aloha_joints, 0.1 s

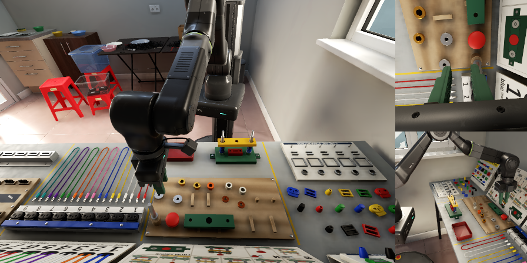R joints -7 55 52 0 73 -101, 718 15 922, -1 0 -100, 95 30 -1, 26. Torso joints 435. Base. Camera 929 207 1318, -71 -28 -64, -33 94 -5
[-0.120, 0.968, 0.900, 0.007, 1.283, -1.759, 0.23, 0.435, 0.000, 0.000, 0.000]

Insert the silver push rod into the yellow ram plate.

[-0.089, 1.058, 0.751, 0.005, 1.336, -1.789, 0.23, 0.435, 0.000, 0.000, 0.000]
